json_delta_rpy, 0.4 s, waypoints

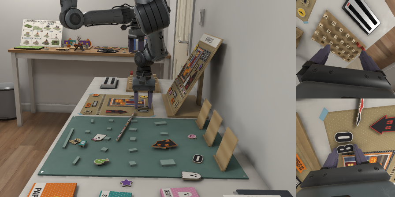R 255 -126 815, 0 0 -100, -91 41 0, 49. L 430 259 993, 0 0 -100, 0 100 0, 94. Base. Camera -387 -1173 1214, 52 81 -29, 85 -53 4

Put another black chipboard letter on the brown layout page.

{"right": {"position": {"x": 0.0, "y": 0.0, "z": -1.0}, "grip": 0.68}, "left": {"position": {"x": -0.1, "y": 0.1, "z": 0.0}}, "base": {"forward": 0.0, "left": -0.2, "turn_left": 0.0}}
